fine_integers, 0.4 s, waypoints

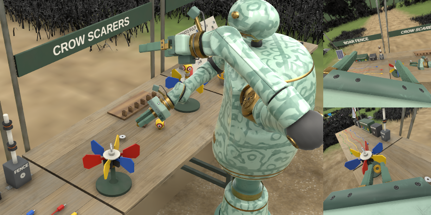R 437 -162 237, 80 37 -47, 42 -91 1, 21. L 348 257 736, 84 -44 -32, -54 -73 -42, 110. Base. Camera 299 1385 1221, 3 -86 -51, -100 -3 0
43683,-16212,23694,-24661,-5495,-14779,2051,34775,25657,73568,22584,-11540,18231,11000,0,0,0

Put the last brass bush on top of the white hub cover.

50820,-7145,23429,-24462,-8925,-11458,0,34783,25686,73563,22562,-11545,18233,11000,13,-8,-1
